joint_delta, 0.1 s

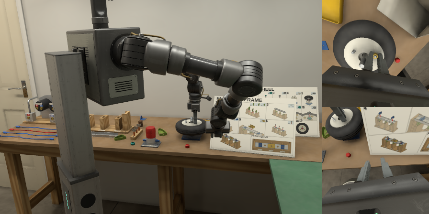R joints 74 36 -124 99 -1 -20 -97, 552 -132 915, 46 54 -71, 76 -64 0, 30. L joints 82 0 -125 48 -58 16 -70, 624 119 910, 0 0 -100, -59 -81 0, 13. Torso joints 885. Base. Camera -381 -1099 1444, 51 81 -27, 84 -54 -5

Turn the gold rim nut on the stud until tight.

L500501500500500500499510 B500500500
